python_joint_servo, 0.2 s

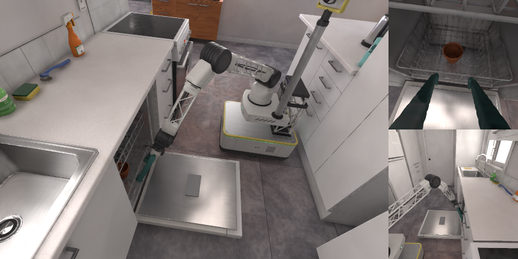R joints -48 61 84 134 -25 -92, 884 717 274, 41 -1 -91, 0 -100 1, 132. Torso joints 117. Camera 501 1443 1472, 5 -71 -71, -99 -14 7
arm.servo_j([-0.831, 1.061, 1.470, 2.344, -0.445, -1.611])
arm.gripper.move(0.132)
torso.move(0.117)

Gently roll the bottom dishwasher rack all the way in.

arm.servo_j([-0.822, 1.068, 1.455, 2.328, -0.442, -1.606])
